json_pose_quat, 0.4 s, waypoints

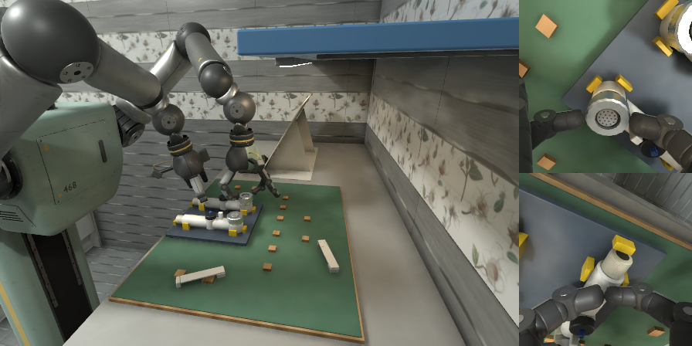R 385 109 48, 24 14 -96, -50 87 0, 0, tips 0 -10 128, 23 99 132, 0 7 128, -23 100 132. L 509 110 64, 3 2 -100, -80 -60 -4, 36, tips 0 29 129, 23 -81 145, 0 -25 131, -23 -88 140. Base. Camera 684 -533 397, -20 91 -37, 98 20 -2
{"right": {"position": [0.385, 0.109, 0.048], "rotation": [0.133, -0.257, 0.957, 0.036], "gripper": 0.000, "thumb": [0.000, -0.010, 0.128], "index": [0.023, 0.099, 0.132], "middle": [0.000, 0.007, 0.128], "ring": [-0.023, 0.100, 0.132]}, "left": {"position": [0.509, 0.110, 0.064], "rotation": [0.016, -0.894, 0.447, -0.009], "gripper": 0.036, "thumb": [0.000, 0.029, 0.129], "index": [0.023, -0.081, 0.145], "middle": [0.000, -0.025, 0.131], "ring": [-0.023, -0.088, 0.140]}, "base": [0.000, 0.000, 0.000]}

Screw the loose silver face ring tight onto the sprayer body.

{"right": {"position": [0.386, 0.110, 0.047], "rotation": [0.133, -0.257, 0.957, 0.035], "gripper": 0.002, "middle": [0.000, 0.009, 0.130], "ring": [-0.023, 0.099, 0.132]}, "left": {"position": [0.508, 0.112, 0.064], "rotation": [0.013, -0.991, 0.134, -0.003], "index": [0.023, -0.098, 0.133], "middle": [0.000, -0.026, 0.131], "ring": [-0.023, -0.099, 0.132]}}
